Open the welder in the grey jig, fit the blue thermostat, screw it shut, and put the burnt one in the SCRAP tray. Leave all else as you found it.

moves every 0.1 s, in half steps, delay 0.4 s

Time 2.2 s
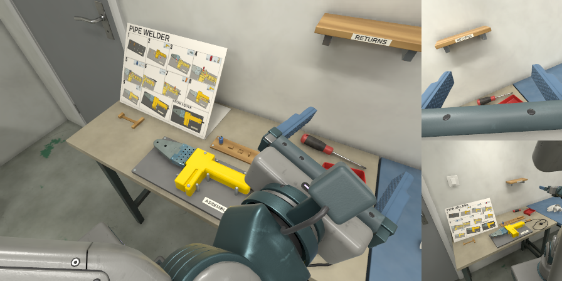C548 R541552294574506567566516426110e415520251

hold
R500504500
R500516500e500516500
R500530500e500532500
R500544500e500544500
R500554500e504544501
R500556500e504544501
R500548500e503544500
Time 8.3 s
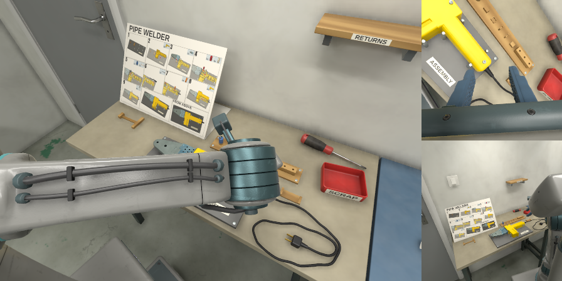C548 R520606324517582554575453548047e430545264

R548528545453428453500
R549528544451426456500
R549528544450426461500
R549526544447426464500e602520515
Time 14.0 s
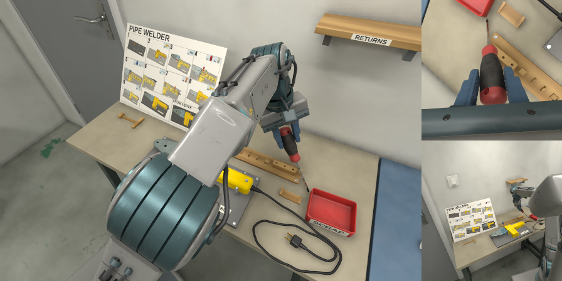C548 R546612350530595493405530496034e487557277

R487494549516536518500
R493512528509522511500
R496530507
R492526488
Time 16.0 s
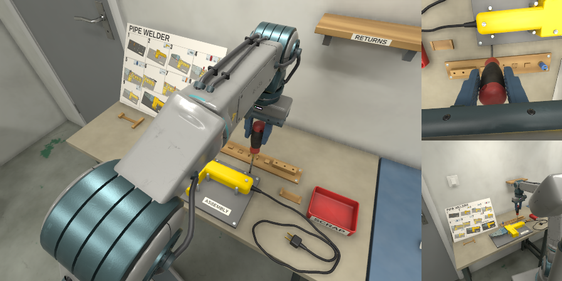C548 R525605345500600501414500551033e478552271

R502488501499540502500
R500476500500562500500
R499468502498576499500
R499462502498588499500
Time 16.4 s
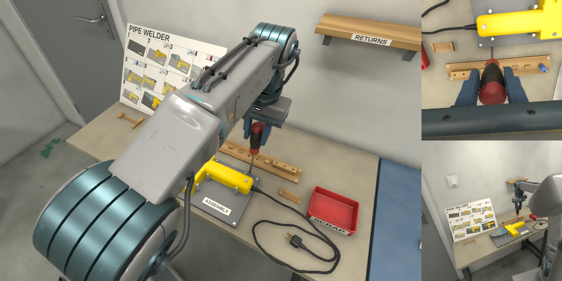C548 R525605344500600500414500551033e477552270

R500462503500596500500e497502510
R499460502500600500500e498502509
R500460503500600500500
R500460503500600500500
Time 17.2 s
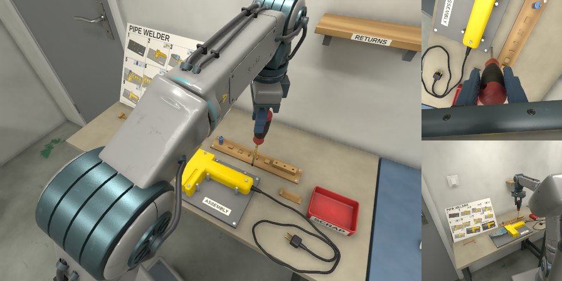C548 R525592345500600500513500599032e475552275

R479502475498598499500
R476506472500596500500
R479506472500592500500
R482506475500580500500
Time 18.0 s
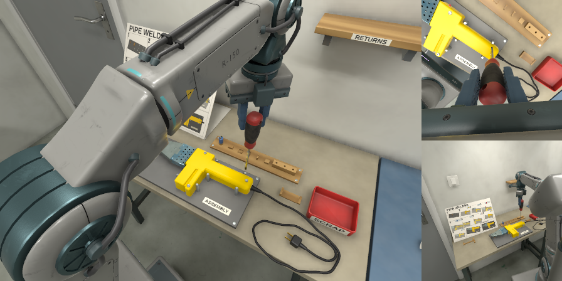C548 R519587338500600500600500504032e463548272

hold
hold
hold
R509502492
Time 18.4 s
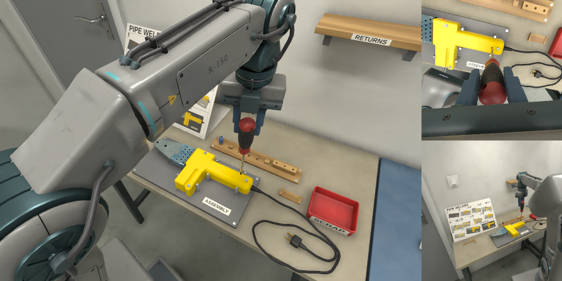C548 R517588335500600501597500477032e460547271

R517506486
R518510484
R515514489502498501500
R508516494500486500500
R503516497500468500500
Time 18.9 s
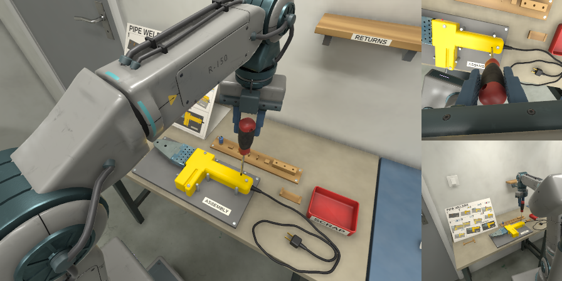C548 R518588334500600500597500476032e460547270

R498516499498432499500
R498516499498398499500
R498516499498380499500
R498516499498374499500
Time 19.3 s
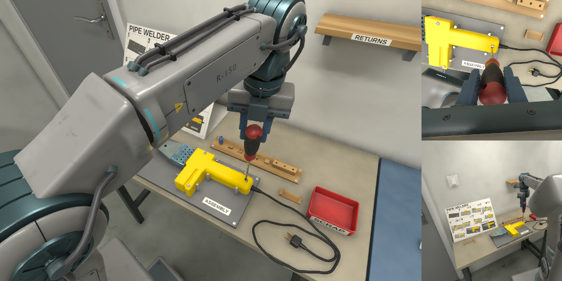C548 R520590332500600501598501482032e460547270

R500516497498374499500e502500491
R501516496500374500500
R502516494500374500500
R501516496500374500500
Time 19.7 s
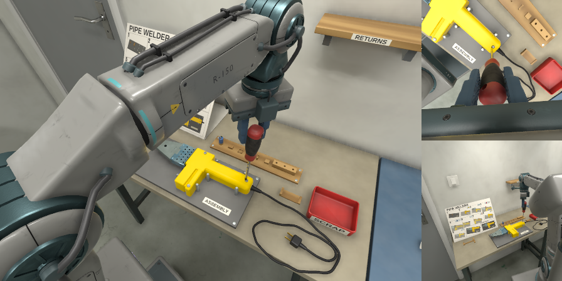C548 R519590332500600501592500540032e460547269

R503516497498374499500
R503516497500374500500
R504516495500374500500
R505516497502374501500
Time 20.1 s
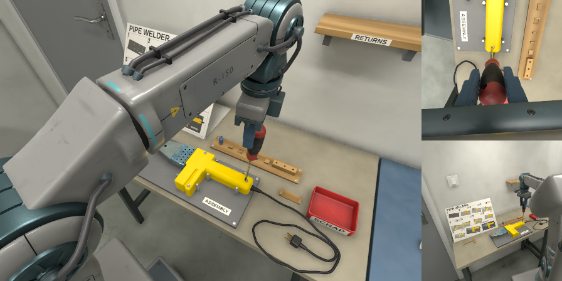C548 R519590331500600500517500599032e460546268

R506516499500372503500
R506516499500372503500
R504516501499374502500
R503516500500374503500
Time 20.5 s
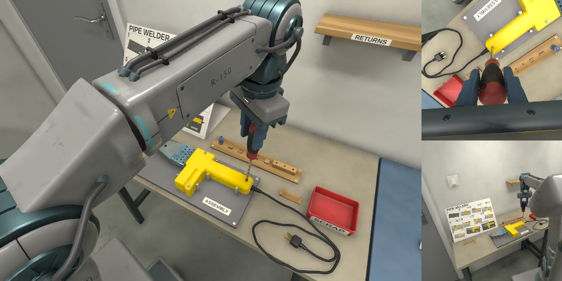C548 R519590330501600500435500576032e459546267

R503516503497374503500
R503516503497372503500e518502494
R503516503496372505500
R503516503498374506500
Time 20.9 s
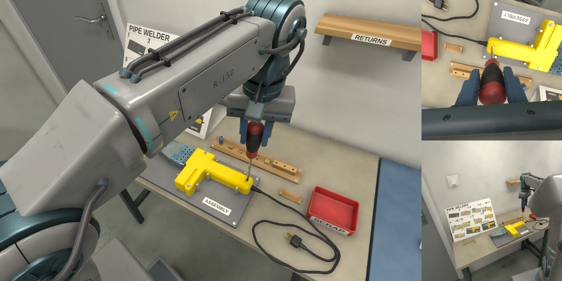C548 R520590329502600501401501510032e460546267

R500514503496374505500
R499514504496374502500
R499514502495374503500
R499514502495382503500
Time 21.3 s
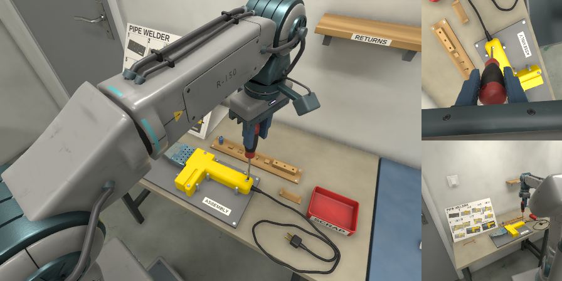C548 R521590330502600501429502429032e462546266

R500514500495422503500
R500514497496466502500
hold
hold
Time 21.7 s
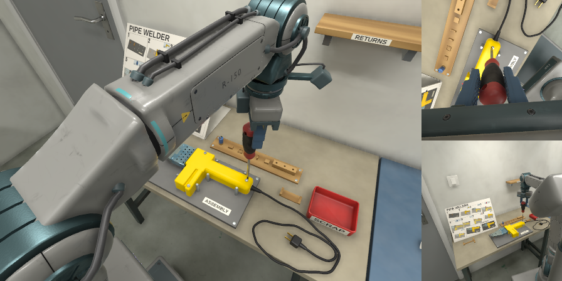C548 R521590331501600502519501402032e464547265

R498500499
R497490500495508503500
R496486502497550503500
R497492500500596500500
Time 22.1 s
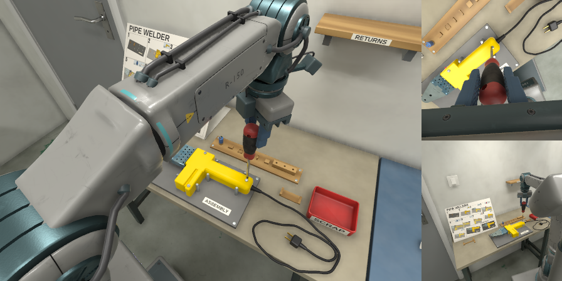C548 R521590332501600502543501410032e464547265

R497498497498622499500
R500500497498626499500
R500500497500628500500
R497500497500628500500
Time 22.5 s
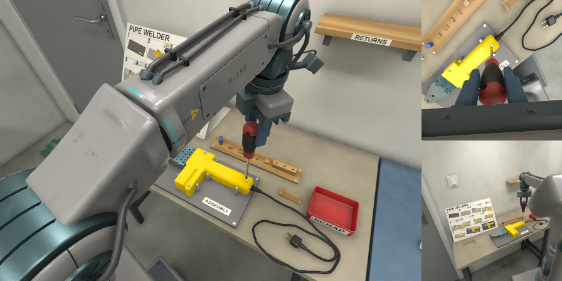C548 R521589331500600500521500402032e465547266

R497500497500628500500
R497500497500626500500
R497502500499626502500
R496502502499628502500
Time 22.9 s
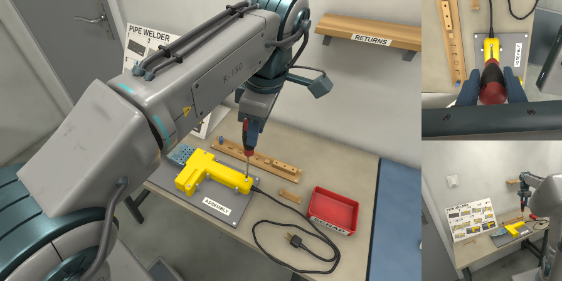C548 R521589331500600500437500422032e463547267

R499502502500628500500
R497500500498628499500
R496500502500628500500
R497500503500628500500e503500500
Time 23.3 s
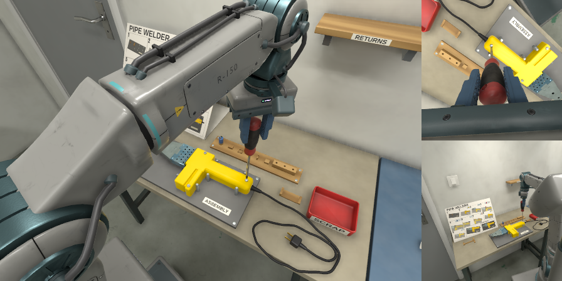C548 R520589331500600500401500489032e461547267

R497500503500628500500
R500500503500628500500
R499502504500628500500
R499500504500628500500
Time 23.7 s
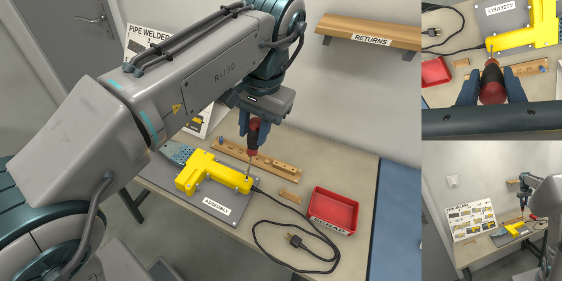C548 R519589331500600500438500578032e460546268

R502500504500628500500
R503500503500626500500
R503500503500626500500
R503500503500628500500
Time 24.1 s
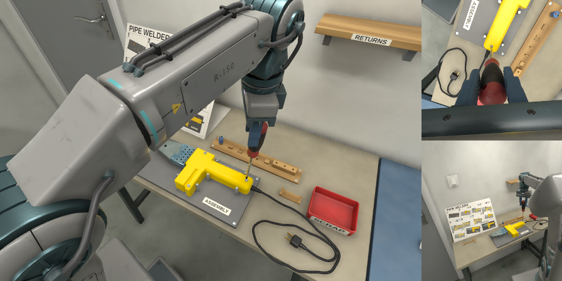C548 R519589332500600500523500597032e460547269

R504500501498628499500
R503500500498620499500
R503500500500578500500
R500500500500532500500
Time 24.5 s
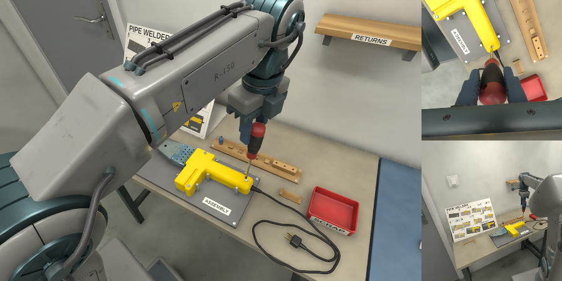C548 R520589332500600501590500543032e460547270

hold
hold
R501502496
R501506493500498500500
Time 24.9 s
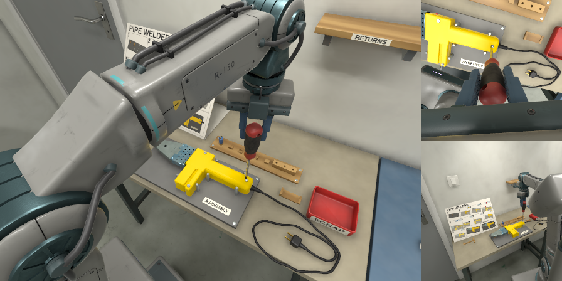C548 R520589333500600500598500479032e460547270

R502512494500488500500
R500516497500470500500
R500518500499432502500
R498518499499396502500
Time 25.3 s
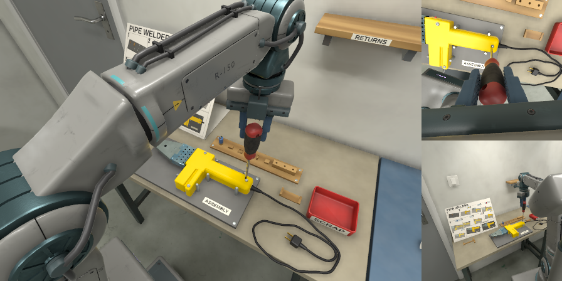C548 R520590332500600500597500476032e460547270

R498518499499378502500
R498518499499374502500
R498518499497374500500
R500518497499374502500
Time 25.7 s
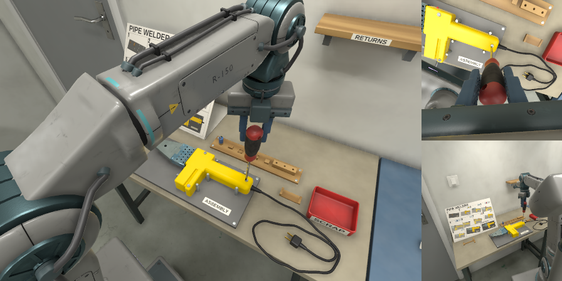C548 R520590332500600501600500509032e459546269

R500518497499374502500e505500491
R501518498499374502500
R501518498499374502500
R501518498499372502500
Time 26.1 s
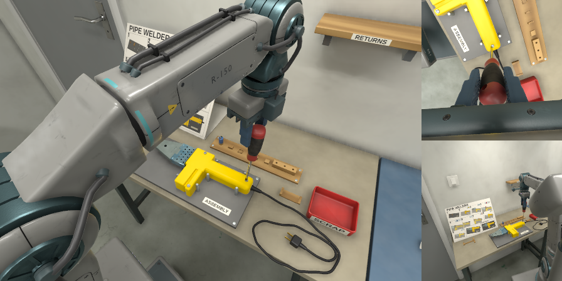C548 R519590331500600501566499575032e459546269

R501518498499372502500
R503518497499374504500
R504518498499374504500
R503518500499374502500
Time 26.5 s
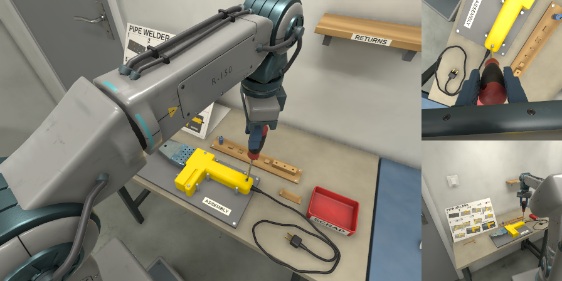C548 R519590331501600501474500597032e459546267

R502518501499372502500
R502516501499372502500
R503516503499374504500
R503516503499374504500
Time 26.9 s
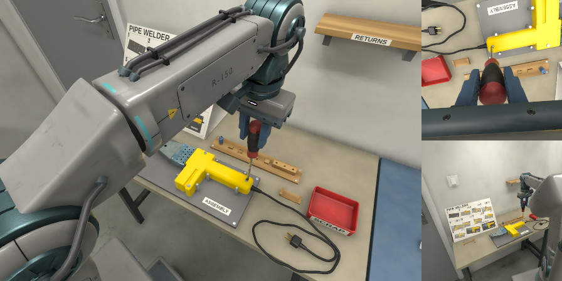C548 R520590330501600501409501542032e460546267

R502516504499374504500
R500516503499372504500e515504494
R500516503499372504500e518504494
R499516502497374503500
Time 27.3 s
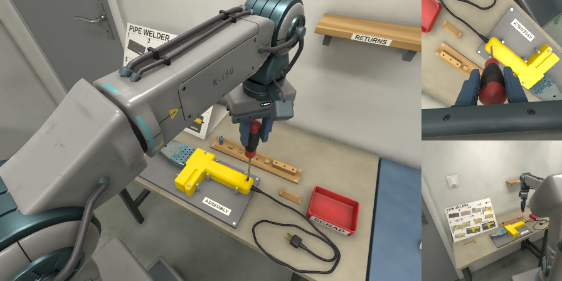C548 R520590330502600500406502467032e460546267

R497516503497374503500
R497516503496380505500
R500516500496422505500
R500516500497468503500
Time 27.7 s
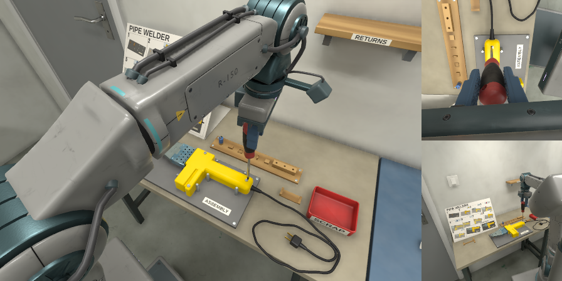C548 R521590331502600502476502403032e462547266

hold
R498516499496498502500
hold
hold
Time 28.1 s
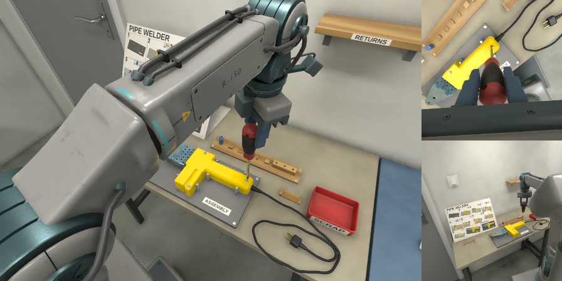C548 R521590331501600502541501409032e463547266

R497502500
R496490502497508503500
R495488503497550503500
R497492500499596502500
